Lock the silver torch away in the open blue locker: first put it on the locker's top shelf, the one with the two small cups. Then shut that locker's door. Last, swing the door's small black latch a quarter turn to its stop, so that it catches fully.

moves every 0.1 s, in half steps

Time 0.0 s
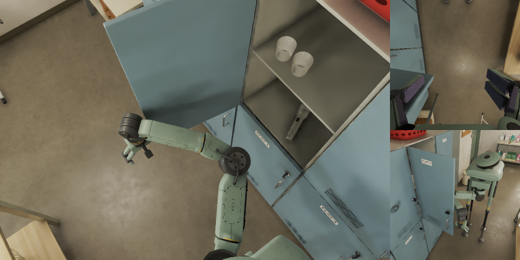C567 R435808357500600500419500441120e519768333

R500500500500500500496
R498494486496500501500
R497486463489502505488
R494474437481502510500
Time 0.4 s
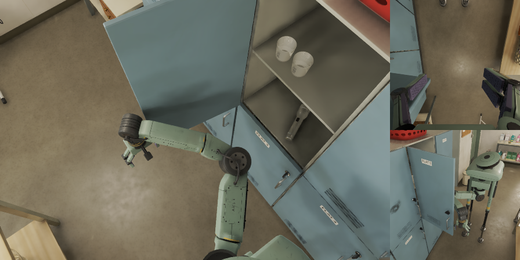C567 R434806352498600495419495442108e519769333

R491462414472502515488e523490493
R490452404467502518500e528482489
R490444404465502518485e523492493
R492438408463498518500
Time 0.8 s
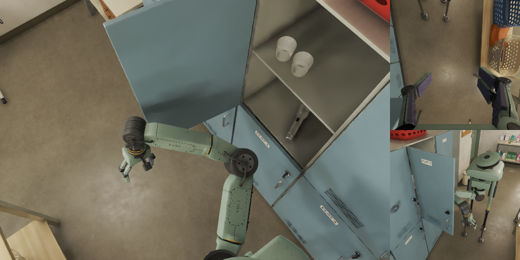C567 R432795332485595473420473446093e524767332

R493432410461496517484
R499426413462494515500
R505420414460492513483
R511416417460490511500e500508502
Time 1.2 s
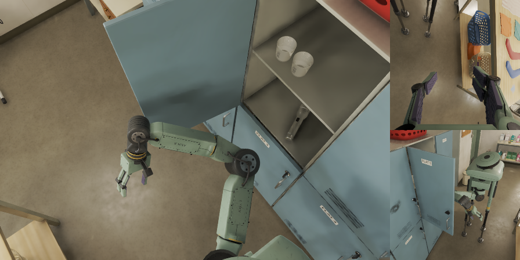C567 R432780314478583449427451453073e526770332

R518414422460488511483e502508502
R528412427462486511500e504512502
R535414430462484511492e501516504
R543414433463482509500e501518504
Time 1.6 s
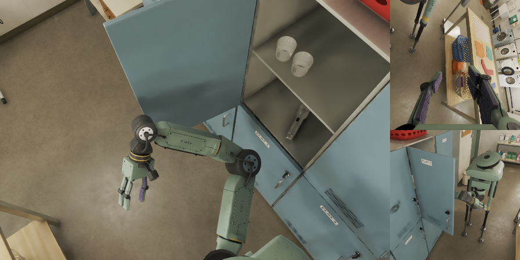C567 R438762299478565427436434461056e527771333

R548414440463482509500e501518504
R555416447465480508500e506518503
R563418452465478508500e501520504
R570420459465476508500e503524504
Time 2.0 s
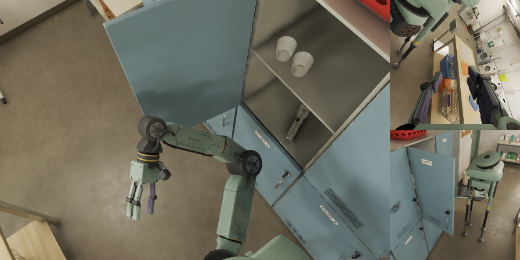C567 R450745288486545412445423469056e528775333

R575422467467474506500e501522504
R582424474467472506500e501524504
R587430483469472506500e501524504
R594434494471470504500e499524504
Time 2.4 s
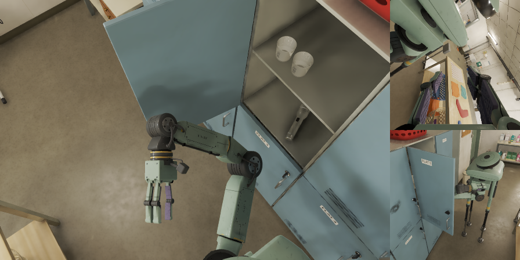C567 R468730284502524403453415478056e529779334

R598440503473468505500e499526504
R601446511475466505500e498524504
R605454517477466503500e502522502
R608460524479464503500e502524502
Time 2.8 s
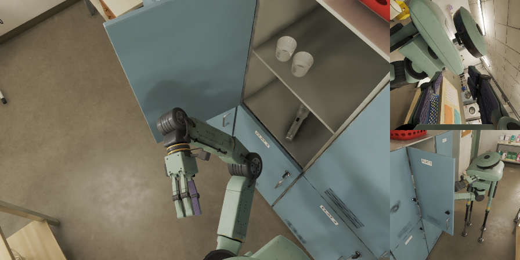C567 R489719286524509403460410482056e530784334

R607466528482462502500e483538508
R609474534486460502500e454556514
R606484538488460502500
R607490544490458503500e440558510
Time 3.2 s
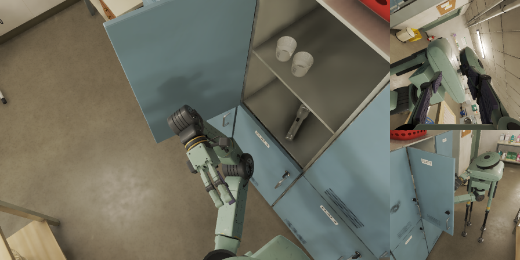C567 R512714293549501413467407481056e524792336

R607496546491458505500e430554509
R604506552493458505500e443548505
R602514553495460505500e472536500
R602520557497460506500e466532500
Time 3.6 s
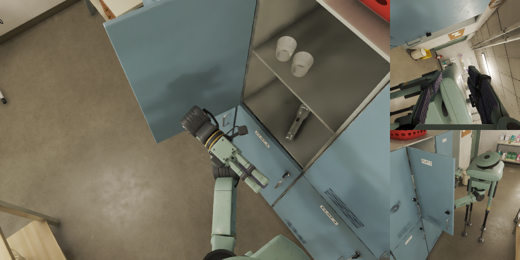C567 R534715303571500430477406476056e514802337

R595528559501460506500e460532499
R588540566505458509500e474534497
R584548567509460509500e482532496
R578554566513462510500e462530495
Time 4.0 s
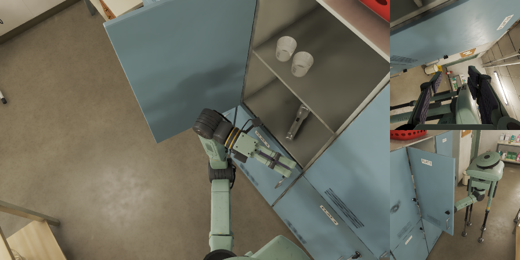C567 R553724316587508452490406467056e509808336

R570562569517464512500e460530495
R560566570518468514500e464520495
R555572572520470519500e456518494
R549576573522470521500e456512494
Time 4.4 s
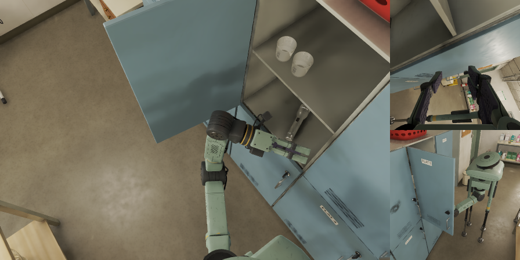C567 R565738330594523474509411455056e501813335

R543578574521472523500e452506494
R539580574521476525500e454502494
R533580575523478527500e466500496
R529582572522478529500e476498497
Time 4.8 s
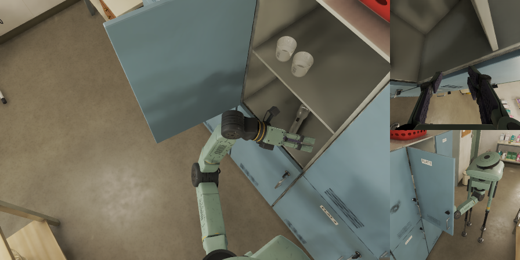C567 R573754345591542494532423445056e493814334

R527582570521480529500e464490495
R521580569518480531500
R517576569518480531500
R520578567520482531500
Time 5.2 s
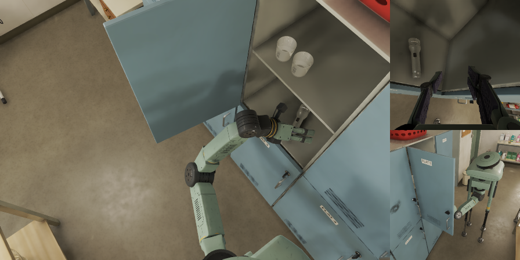C567 R578771360579560513555440441056e488813334

R520576565520482531500
R518574563518482531500
R518574563518482533500e508492503
R516574561520482531500e512494504
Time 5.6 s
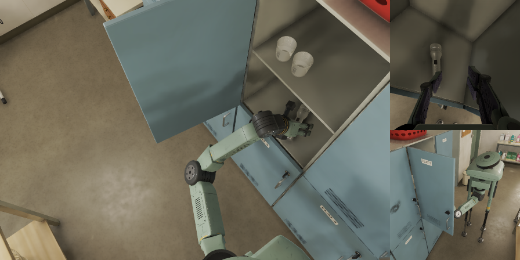C567 R582787372562573530572462442056e489811334

R519572557520482531500e514494504
R517566553519484527500
R515552542516488520500
R508534529512492514500
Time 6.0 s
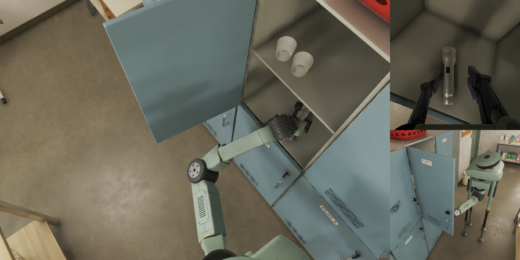C567 R586799382545578544583482447056e492810335

hold
R500504502
hold
hold
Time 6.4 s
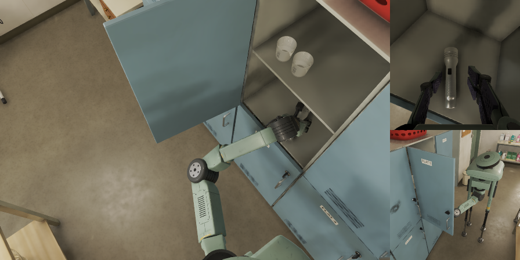C567 R586800383543578546583485447056e492810335

R503508508500498498500
R506524519
R506540519498498498500
R503548510498498498500
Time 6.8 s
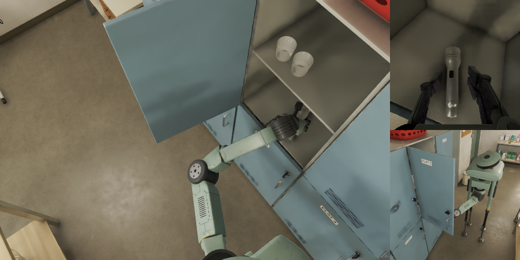C567 R587806386544577546584483448056e492812335

R501546504
R500540502
R500528500
hold
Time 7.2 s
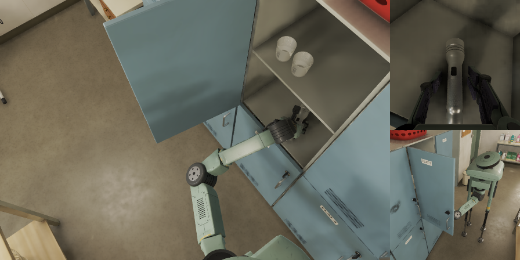C567 R587813386544577546584483449056e490818333

hold
R500498500500500500460
R500500500500500500460
R500500500500500500460
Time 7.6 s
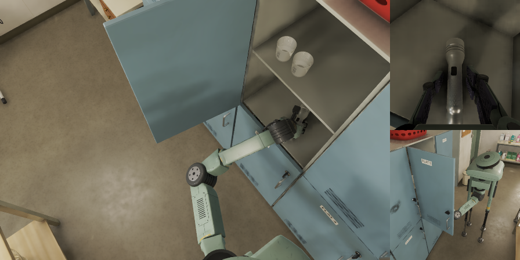C567 R587813386544577546584483449046e490818333

R500500500500500500460
R500500500500500500460
R500500500500500500467
hold
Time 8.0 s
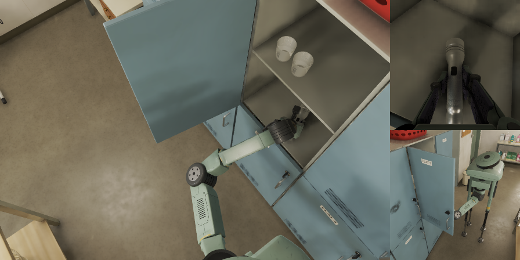C567 R587813386544577546584483449029e490818333

hold
hold
hold
R494478497502500496500e500500500
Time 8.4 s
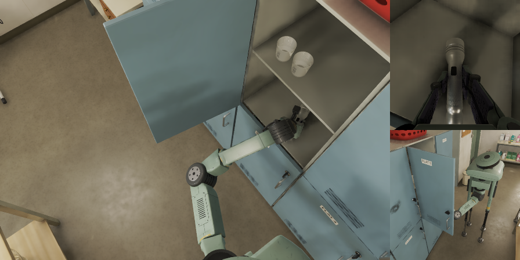C567 R587813386544577546584483449029e490818333

R487452492503502494500e496492501
R472426482505504491500
R455414472505504491500
R442410462505502491500
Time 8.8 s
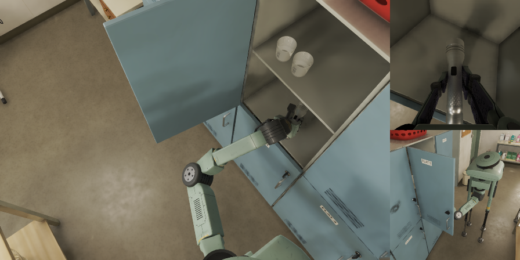C567 R581800383549573548582480446029e486815333

R437410458505502491500
R437408456507502491500
R437410456505502491500
R439410456505502491500e447452489
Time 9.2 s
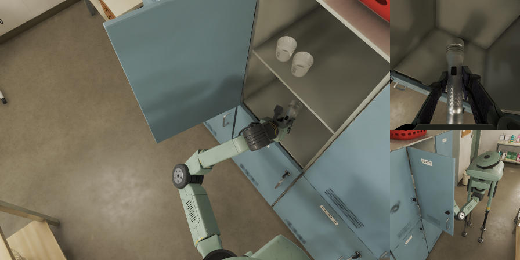C567 R567779373555567550580476444029e477809331

R441412456507502493500e447446487
R437410454507500493500e438442480
R438410452507500491500e437440474
R440414452507498493500
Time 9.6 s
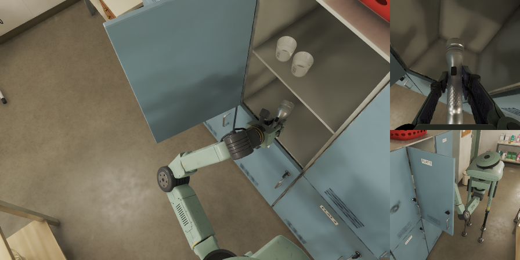C567 R554761363558561554578475443029e465797327

R442412452507498493500e446440469
R451406455507498493500e450428465
R463398461507498495500e471424474
R484388470504498497500e498414486
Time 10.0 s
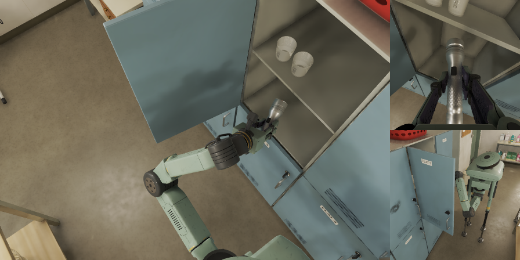C567 R544741354560556557578475443029e456783321

R508390483504498497500e523410495
R538400503502498498500e544408502
R562412518500498502500e564410506
R582436535498500504500e577420510
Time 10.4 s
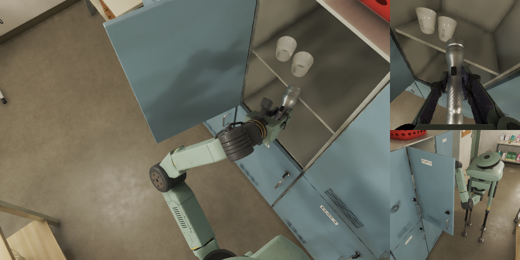C567 R554721355559557557579475444029e465763321

R593458544495500505500e583434511
R598474553495500505500e589450513
R604480556495498507500e603456513
R604486558493498507500e606458506
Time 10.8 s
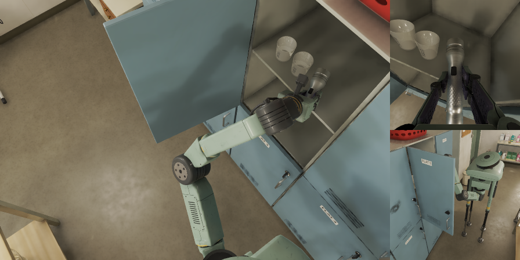C567 R574715366555563554580477445029e484751324

R600490557493498509500e609458496
R597500561491496511500e619458487
R588512554488496513500
R560528536488496513500
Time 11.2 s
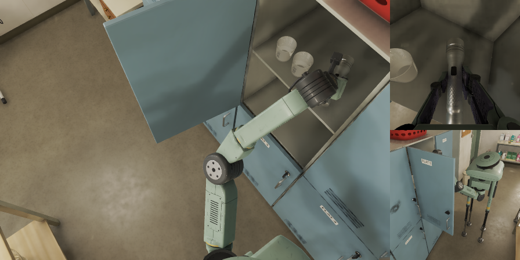C567 R593716377548573549583479449029e509741321

R530536518490496513500
R509528509
hold
R500502500500500500500
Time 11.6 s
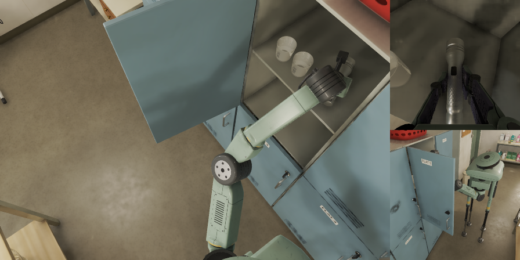C567 R595721379544576547585481451029e515741320

hold
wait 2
R500500500
R500504500
R500508500
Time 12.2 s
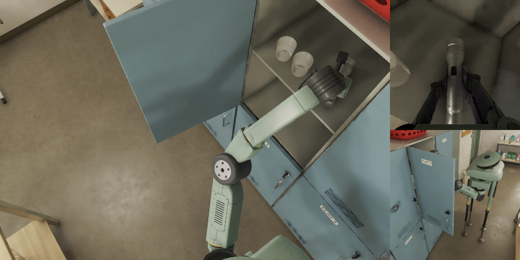C567 R595722379544577547585481451029e515741320

R500510500
R500510500
R498508500
R498508500
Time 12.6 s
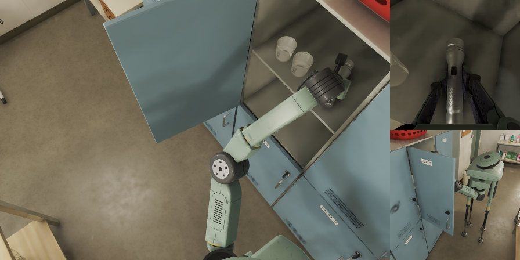C567 R595723379544576547585481451029e513743321

R500498500
hold
hold
hold
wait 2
